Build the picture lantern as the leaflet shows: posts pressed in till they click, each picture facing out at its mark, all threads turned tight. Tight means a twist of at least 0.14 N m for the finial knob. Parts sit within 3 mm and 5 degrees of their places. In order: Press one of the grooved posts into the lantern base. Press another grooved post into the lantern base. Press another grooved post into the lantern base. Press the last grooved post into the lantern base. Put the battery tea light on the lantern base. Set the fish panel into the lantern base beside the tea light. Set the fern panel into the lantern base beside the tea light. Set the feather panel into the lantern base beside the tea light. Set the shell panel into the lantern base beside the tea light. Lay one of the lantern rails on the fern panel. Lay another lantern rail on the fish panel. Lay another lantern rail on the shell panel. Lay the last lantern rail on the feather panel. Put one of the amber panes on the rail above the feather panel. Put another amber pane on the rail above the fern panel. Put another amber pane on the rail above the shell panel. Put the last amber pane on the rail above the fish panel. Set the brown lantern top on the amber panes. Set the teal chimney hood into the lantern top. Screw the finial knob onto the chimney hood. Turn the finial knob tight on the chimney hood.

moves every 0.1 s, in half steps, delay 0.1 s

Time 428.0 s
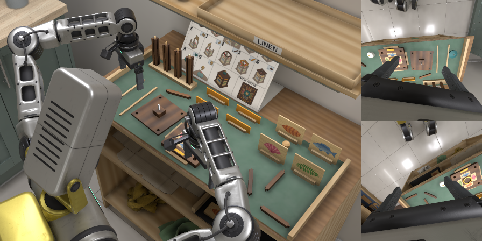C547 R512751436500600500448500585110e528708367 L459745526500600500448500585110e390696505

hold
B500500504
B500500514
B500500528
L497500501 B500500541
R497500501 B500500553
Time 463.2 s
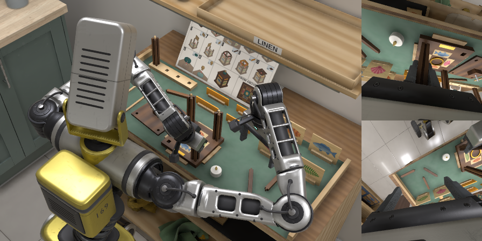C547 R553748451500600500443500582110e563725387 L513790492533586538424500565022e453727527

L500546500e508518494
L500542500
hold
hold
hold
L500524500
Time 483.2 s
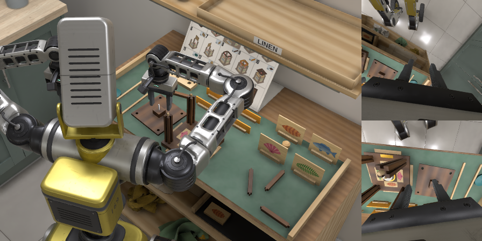C547 R480779528500600500407500537053e540724487 L407761513500600500407500537042e337721507

R502500501
L502500501
hold
hold
R523492489501510503489
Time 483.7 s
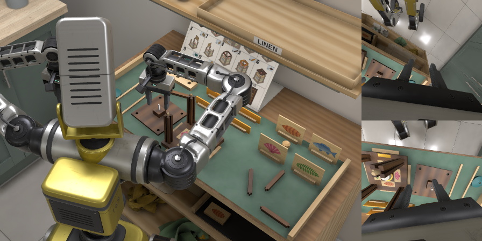C547 R479779528500600500407500536053e539724489 L406761513500600500407500536042e336721506

R552482477503522505500
R581472466504534506500
R598466457504542508500
R608462453504546508500
R612462453506548508500
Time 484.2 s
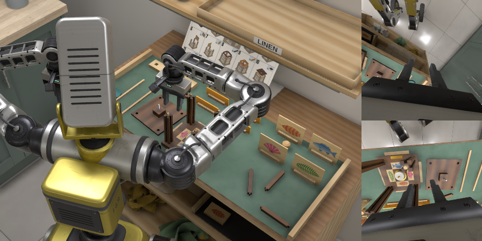C547 R495773522496600504418494556042e554723475 L406761513500600500407500536042e336721506

R614462455506548506500e561502385
R613466457506548506500e548506385
R607474464507546504500e533512399
R602486471507542504500
R608504479509544503500
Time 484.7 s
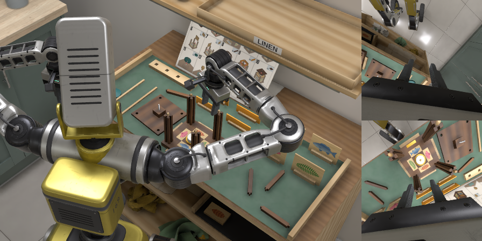C547 R525764510493599513451485586042e569725445 L406761513500600500407500536042e336721506

R617520484509546503500
R623530486512548502500
R625532486512550502500
R627532485513550500500
R627532485513548498500
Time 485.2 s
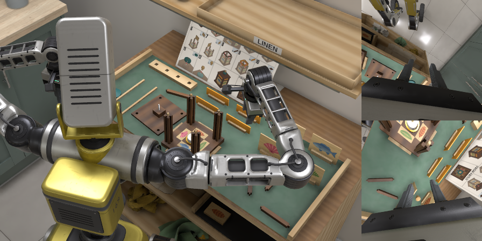C547 R557769505498597525492474596042e572733422 L406761513500600500407500536042e336721506

R626534487511548497500
R626534487511550497500
R627534485512550496500
R626534482513548494500
R614530485511544493500
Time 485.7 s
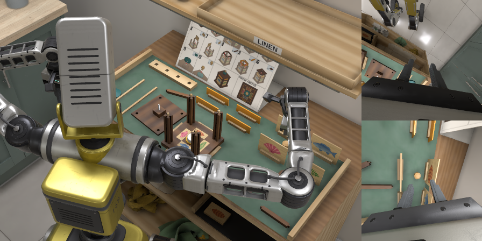C547 R591778501513593534535464586042e571737412 L406761513500600500407500536042e336721506

R597524488508538494500
R568516493506528496500
R544510495503518497500
R521504499
R506502500501502498500
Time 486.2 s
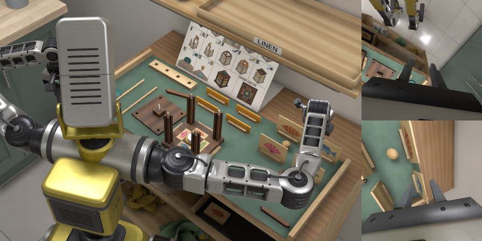C547 R614784497528590533558457569042e571737413 L406761513500600500407500536042e336721506

hold
hold
hold
R502506501491500508500
R506514500482500517500
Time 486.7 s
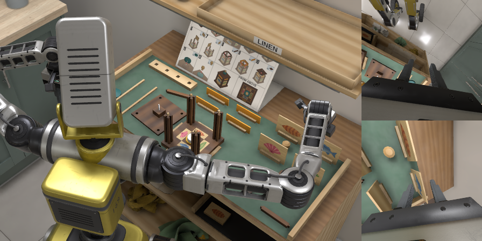C547 R615784497529590533558456568042e571737413 L406761513500600500407500536042e336721506

R510520501471500524500
R511524499465500529500
R508520501468500527500
R506516500474500523500
R506516500482500515500
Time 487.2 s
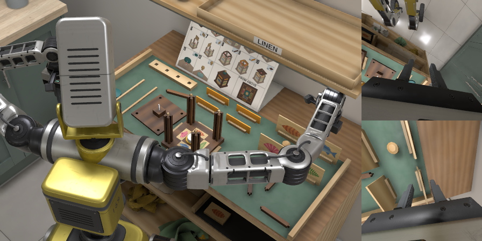C547 R618789497508599509565488575042e572736433 L406761513500600500407500536042e336721506

R504522499489500507500
R503526499495500503500
R501526498500500500470
R501516498
R500504500500500500500
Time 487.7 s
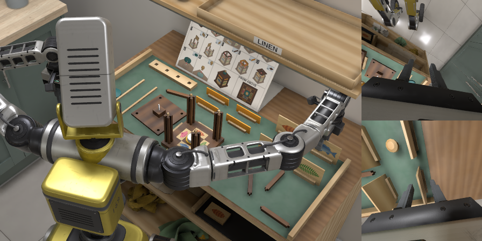C547 R618795497500600500565500576031e571738443 L406761513500600500407500536042e336721506

R500500500
R500500500500500500488
hold
R502498501
R502482501
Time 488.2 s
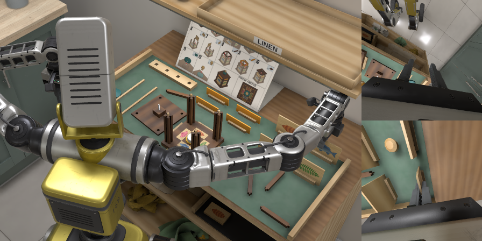C547 R618796497500600500565500576003e571738443 L406761513500600500407500536042e336721506

R498466499
R488468492503500499500
R475482481504500495500
R459496472507500492500
R445504467509500490500
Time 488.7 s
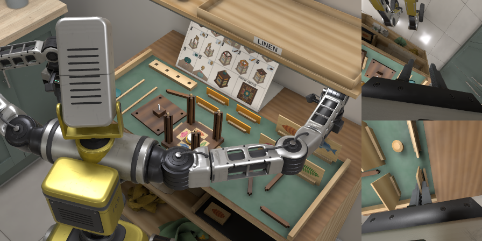C547 R616790495502600501565498576003e572736436 L406761513500600500407500536042e336721506

R439498469511500491500
R438484477511500493500
R434462491508500494500
R425442505508500496500
R420430518505500497500
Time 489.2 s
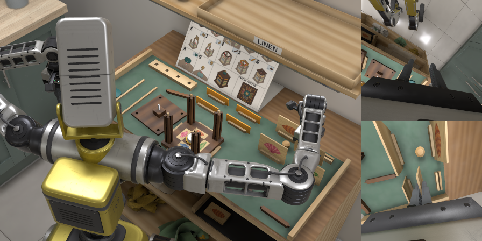C547 R600787489510599511564485575003e571737414 L406761513500600500407500536042e336721506

R422426525
R412434524499498502500
R401448518498498506500
R389456510497498508500
R380460505496498507500
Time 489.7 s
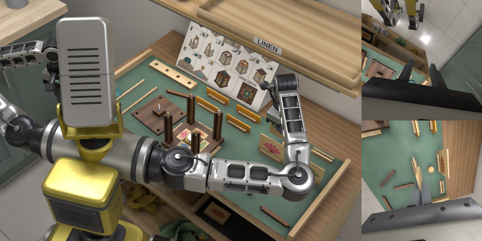C547 R576769494511599513564483575003e571735417 L406761513500600500407500536042e336721506

R375464503494498506500e502482545
R374466505495500509500e501476553
R375466507495500509500e498468565
R375466509495498509500
R373468515495500509500
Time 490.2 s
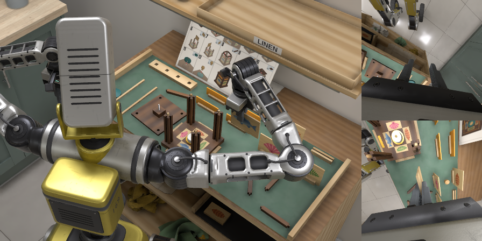C547 R543759495505599509564490576003e572730430 L406761513500600500407500536042e336721506

R372470517495500509500
R375474520495500509500
R380476519497500508500
R398486515497500508500e463466574
R418500511497500508500e470476553
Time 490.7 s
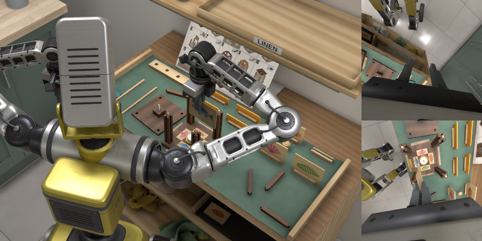C547 R510751499499600505565497576003e565720455 L406761513500600500407500536042e336721506

R449512507500502506500
R473520504
R489516501
hold
hold
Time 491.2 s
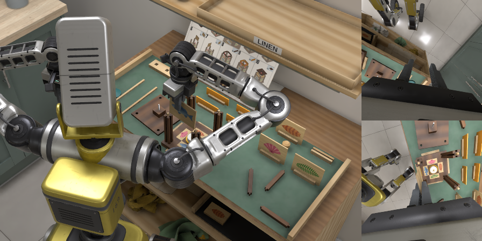C547 R497754500495600505565500576003e561718463 L406761513500600500407500536042e336721506

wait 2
R501508503
R501516503
R499516502
R500512500
R503510499
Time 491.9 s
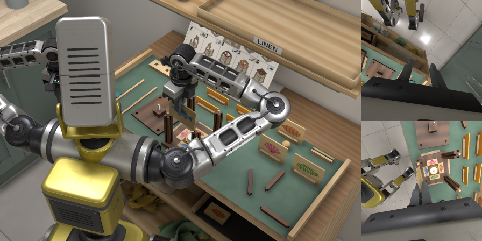C547 R497756501495600505565500576003e561719463 L406761513500600500407500536042e336721506

R505510497
R503508497
R501508496498498499500
R500510500497498497500
R497512501496500494500
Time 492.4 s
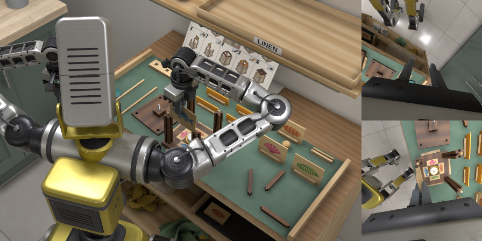C547 R498759500494600505565500576003e562720463 L406761513500600500407500536042e336721506

hold
hold
R502500501498500499500
hold
R501500498
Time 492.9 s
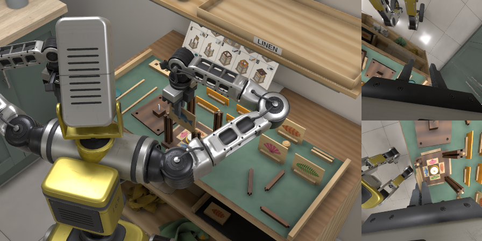C547 R497760501496600503565500576003e561720464 L406761513500600500407500536042e336721506

R501500498
R500506500499500497500
R499514502496500494500
R497522501496500494500
R497530501497500497500
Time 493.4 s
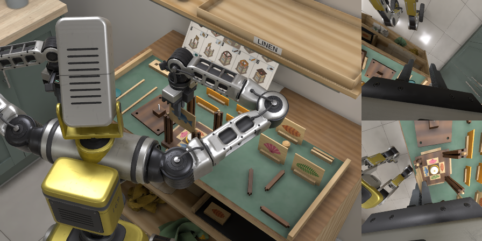C547 R497762501498600501565500576003e560720466 L406761513500600500407500536042e336721506

R500550500
R500568500
R500578500
R500578500e501530503
R500572500
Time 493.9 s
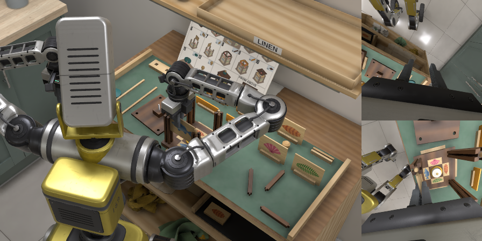C547 R497777501500600500565500576003e560727467 L406761513500600500407500536042e336721506

R500562500
R501546498
R500528500
R500512500
hold
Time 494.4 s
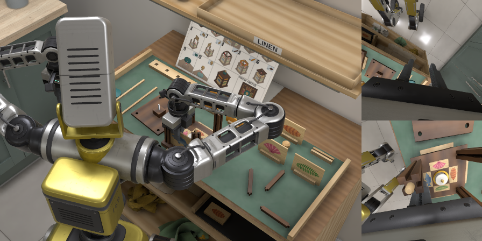C547 R497791501500600500565500576003e561734468 L406761513500600500407500536042e336721506

hold
R500502500500500500517
hold
hold
hold
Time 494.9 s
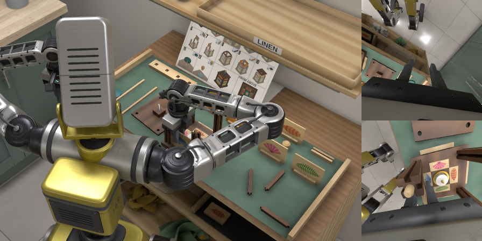C547 R497792501500600500565500576020e561734468 L406761513500600500407500536042e336721506

R500486500
R500464500
R502450501500500500522
R504446501
R520446504
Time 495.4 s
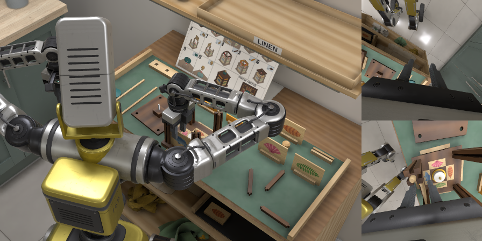C547 R497784501500600500565500576042e561731467 L406761513500600500407500536042e336721506

R543442510500504500500
R561440512
R569446508499504502500
R574460499
R581476485500502500500e524498432
